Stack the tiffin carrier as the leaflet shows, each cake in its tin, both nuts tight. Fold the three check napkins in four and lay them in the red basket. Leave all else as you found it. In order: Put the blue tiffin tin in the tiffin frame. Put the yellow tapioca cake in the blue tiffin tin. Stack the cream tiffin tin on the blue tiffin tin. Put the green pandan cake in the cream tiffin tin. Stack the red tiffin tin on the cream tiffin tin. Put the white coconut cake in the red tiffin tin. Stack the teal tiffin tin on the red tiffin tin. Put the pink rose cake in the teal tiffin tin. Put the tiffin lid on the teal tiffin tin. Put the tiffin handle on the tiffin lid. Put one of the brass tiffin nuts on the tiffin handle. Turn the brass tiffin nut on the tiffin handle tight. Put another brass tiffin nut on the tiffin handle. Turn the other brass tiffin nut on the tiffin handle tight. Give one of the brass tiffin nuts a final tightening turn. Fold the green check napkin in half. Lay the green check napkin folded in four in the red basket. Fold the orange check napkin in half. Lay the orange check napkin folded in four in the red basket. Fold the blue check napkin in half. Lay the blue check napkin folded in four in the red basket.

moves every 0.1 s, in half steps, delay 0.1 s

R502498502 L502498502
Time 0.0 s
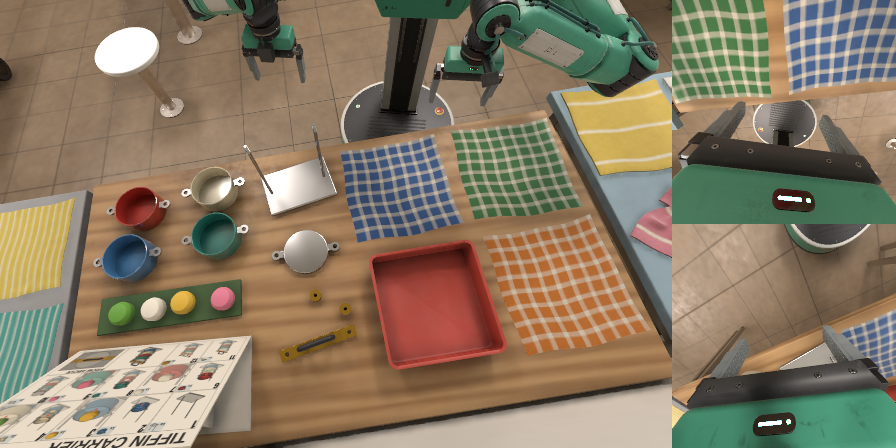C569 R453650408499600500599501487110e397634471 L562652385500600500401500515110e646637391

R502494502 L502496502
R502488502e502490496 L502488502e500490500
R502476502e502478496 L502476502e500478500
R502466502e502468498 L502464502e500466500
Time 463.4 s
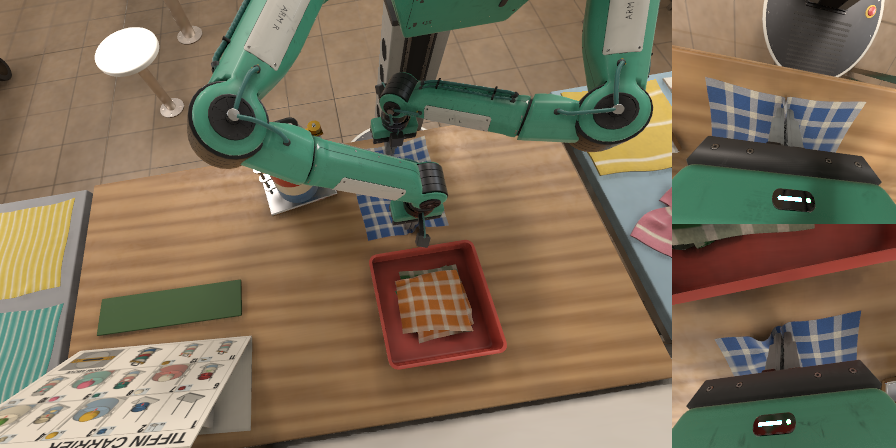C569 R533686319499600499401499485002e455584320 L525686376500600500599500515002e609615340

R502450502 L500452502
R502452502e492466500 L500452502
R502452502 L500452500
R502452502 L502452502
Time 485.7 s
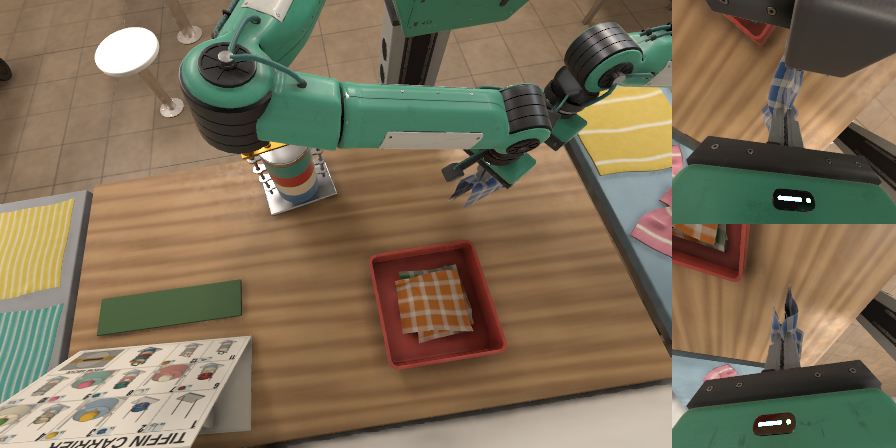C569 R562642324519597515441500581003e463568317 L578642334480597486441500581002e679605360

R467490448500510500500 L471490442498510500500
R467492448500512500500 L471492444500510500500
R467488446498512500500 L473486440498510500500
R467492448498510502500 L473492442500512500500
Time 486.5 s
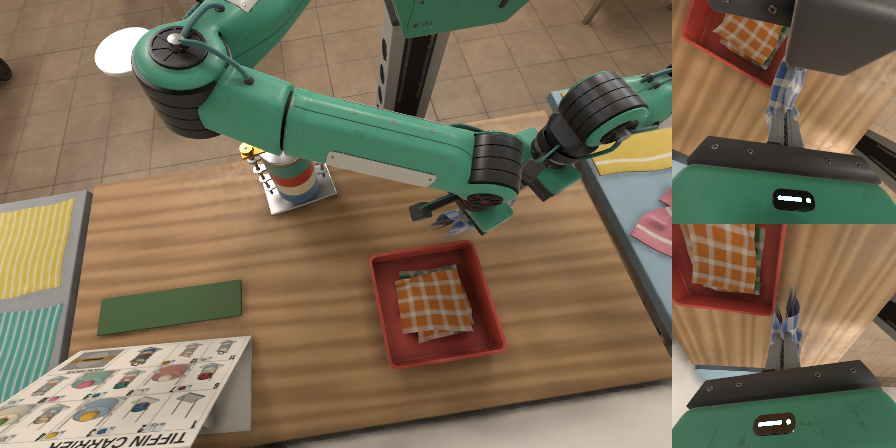C569 R550638303521597512453499588003e451567321 L566639311479597489453500588002e665601348

R475494460 L477494458
R484494470 L486492470498502500500
R490496484 L492494484
R496496494 L498498494
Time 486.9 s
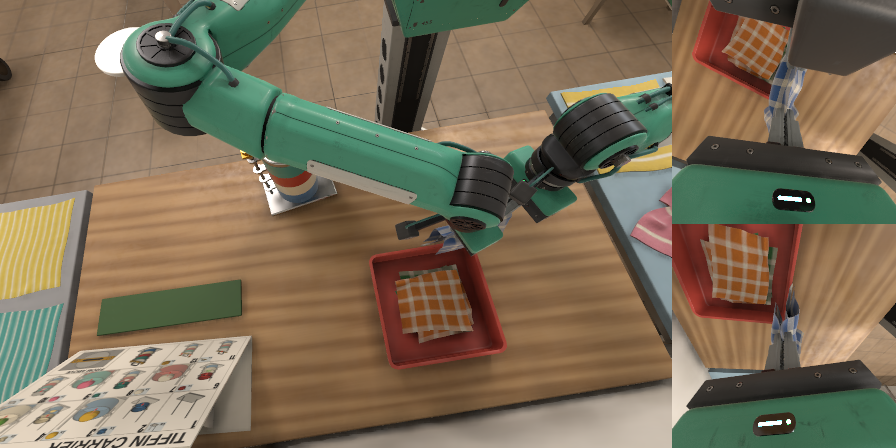C569 R546638296521597511455500589003e449567322 L563638304478597489455500589002e660600345

R500496500
hold
hold
hold
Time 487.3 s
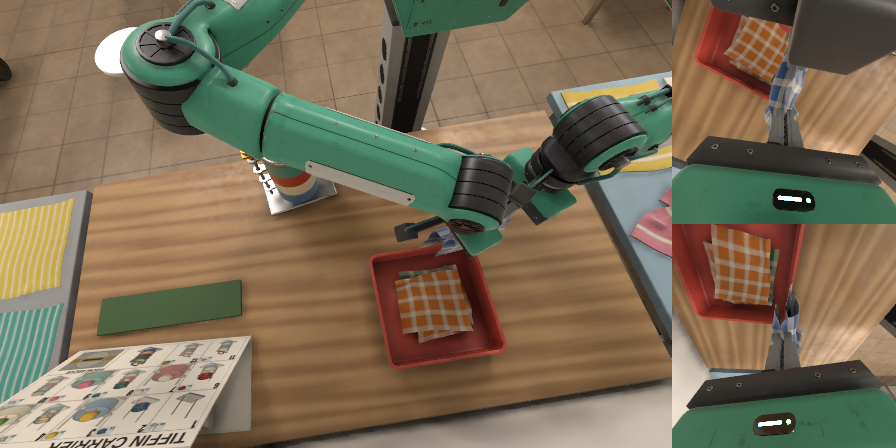C569 R546637296521597511455500589003e449567322 L563638303478597489455500589002e660600345

hold
R502498504 L504498504
R504498504
L504498504
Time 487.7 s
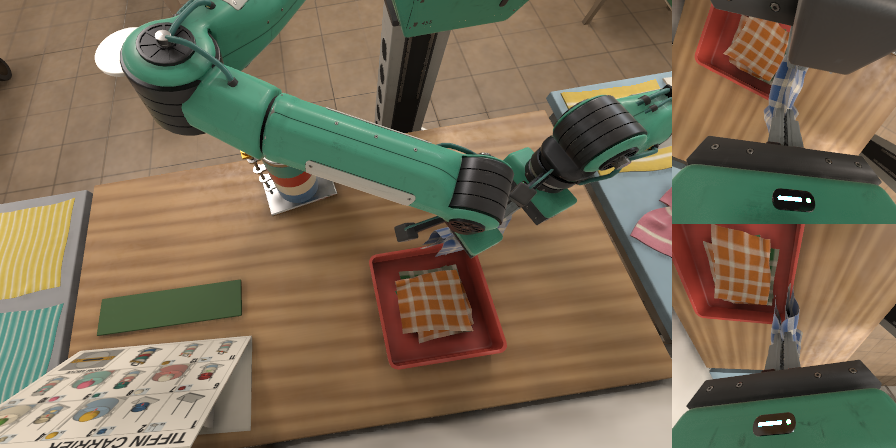C569 R546637296521597511454500589003e449567322 L563638303478597489455500589002e660600345

hold
hold
hold
hold
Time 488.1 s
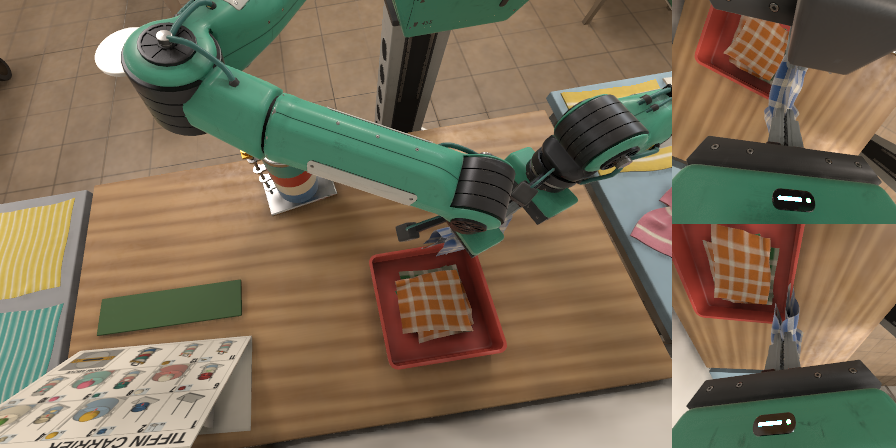C569 R546637296521597511454500589003e449567322 L563638304478597489455500589002e661600345

hold
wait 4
R498498496 L500498496
R496500490 L498498488
R492500478500502500500 L494500476500502500500
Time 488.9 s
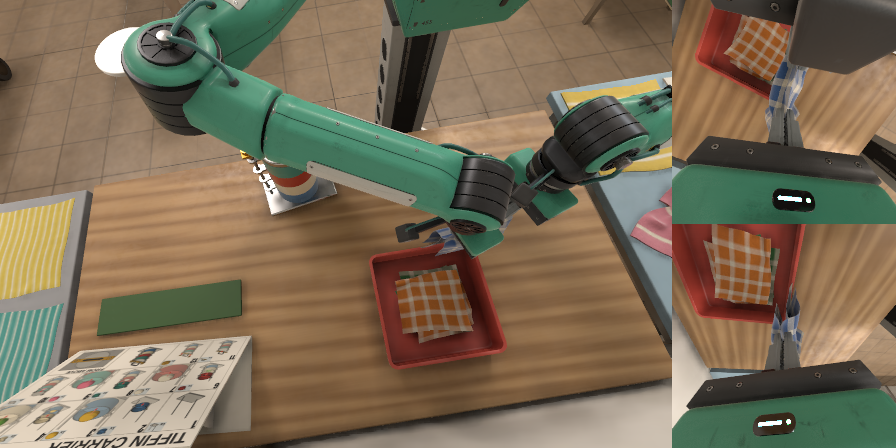C569 R546638295521597511454500589003e449567322 L563638302478597489455500589002e660600345

R488500468500504500500 L490502466
R483500462500506500500 L487502460500506500500
R483502460500508502500 L487500458500508500500
R483502460498510502500 L489500456498510500500
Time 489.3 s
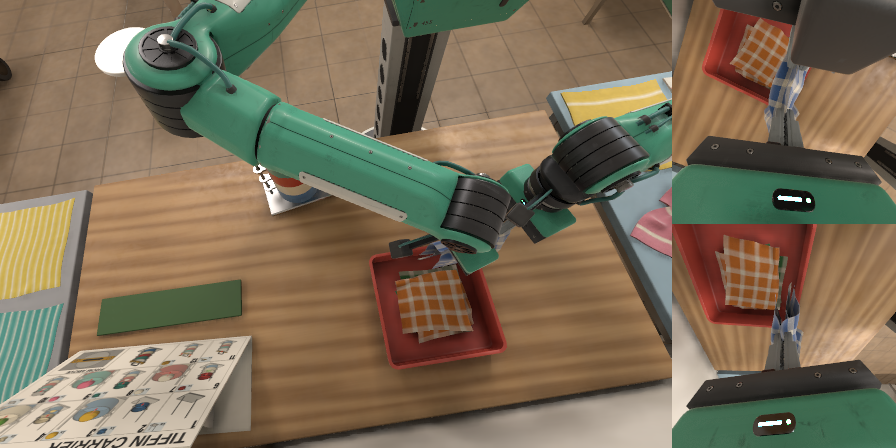C569 R543638287522597510458500591003e449568322 L560639294478597490459500591002e655599342

R485502462496510500500 L489502456496510500500
R483500462494510500500 L489502456494510498500
R483500462492510500500 L489500454492510498500
R483500462490512498500 L489500454490510498500
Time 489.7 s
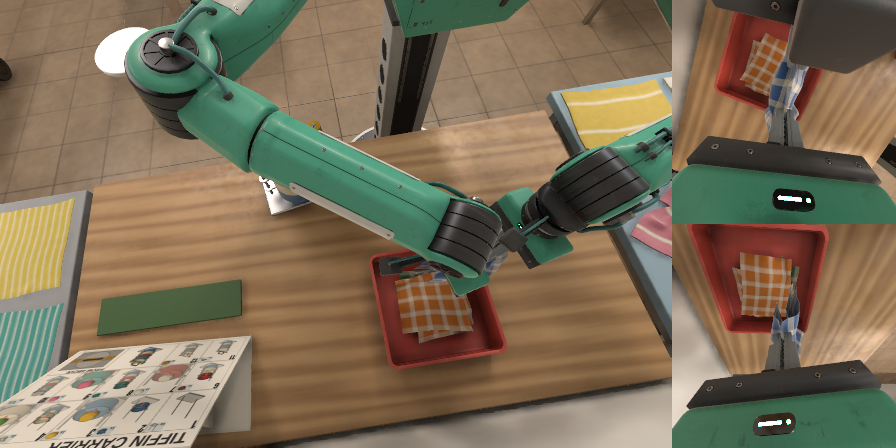C569 R540639279523597506465503594003e449569322 L557640284477597489465503594002e649598339

R485500462488512498500 L489500454488510496500
R485500462486512498500 L489500456486512496500
R485500462486510498500 L489500456486512496500e474488490
R483500462488510496500 L489502456486510496500e474488490
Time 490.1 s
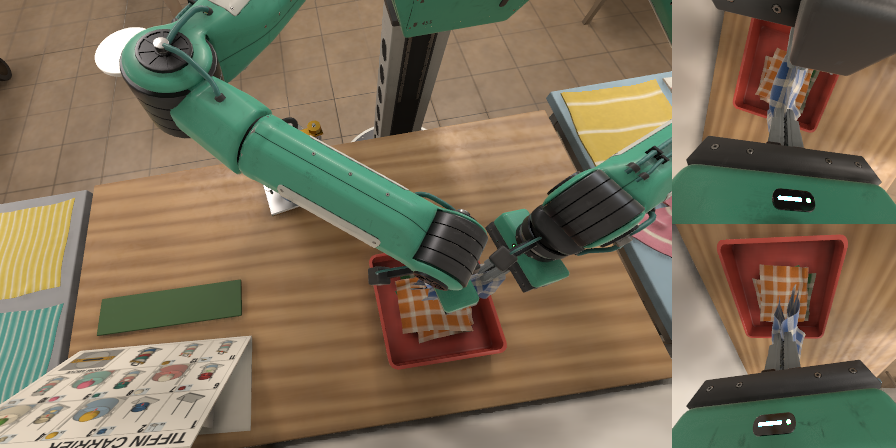C569 R537639271525597495472512595003e447569323 L554640275478596483473511596002e643597337

R485500462488510496500 L489500454486510496500
R485502462486508498500 L489500454486508496500
R485502462486506498500 L491500456486506496500
R485502462486504498500 L489500458486504496500
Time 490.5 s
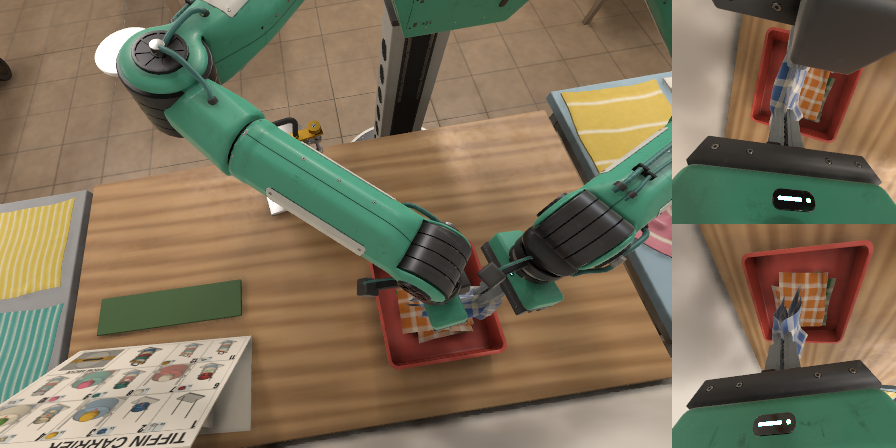C569 R533640261527595484479522595003e445570324 L551641264479594475480521596002e637595335

R485500460486502498500e500502500 L489500458486502498500
R485502458486502498500e504500498 L489502456484500498500
R485506462488502498500e506510496 L491508460486500498500
R490520470490500500500e504518498 L494520470488500498500
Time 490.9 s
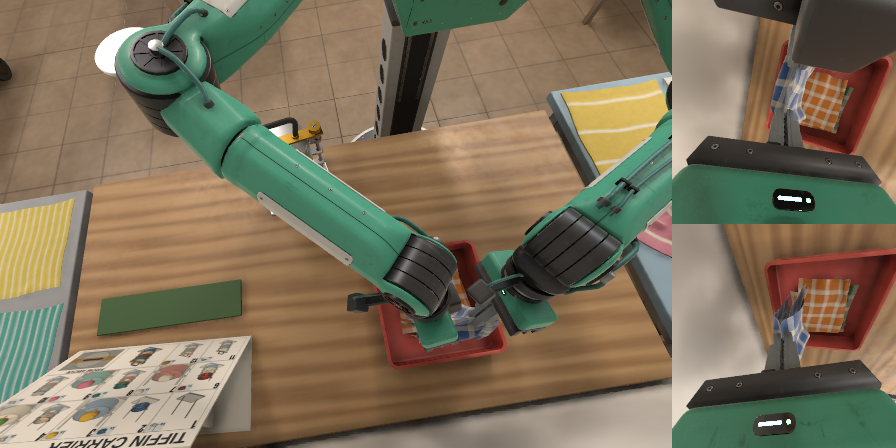C569 R530642252528593476480530593003e445571324 L548642255480592466481530593002e632595334

R492530480492500500500e504520498 L498530478490498498500
R496540490494500500500e508522494 L500540490
R498544500496500500500 L504542500496500498500
R500542510 L504540508
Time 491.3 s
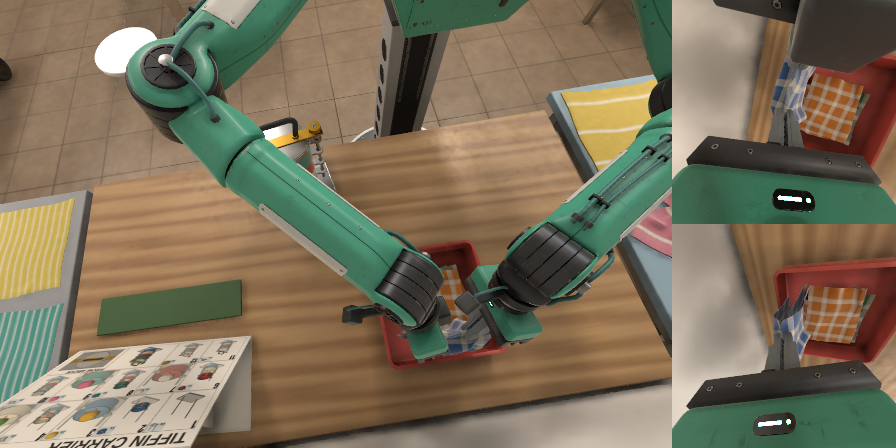C569 R529649250529592473480534592003e446575324 L547650253481591463481533592002e629598335

R498538518 L502540518
R496530530 L500530530
R495520540 L499522540
R493512548 L497512546
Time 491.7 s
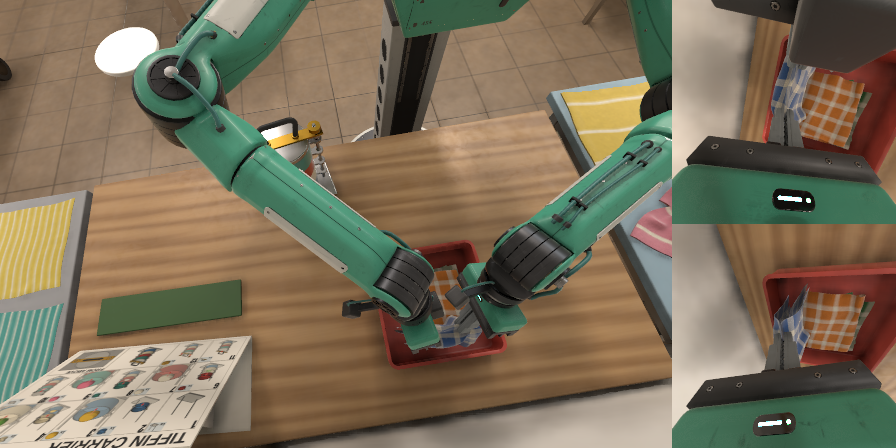C569 R529656255529592472480534592003e443577325 L546656257481591463481534592002e631603336

R493510550 L497510548e518508506
R495510548 L497510548e518506506
R495514546 L497514548
R495520544 L499520544
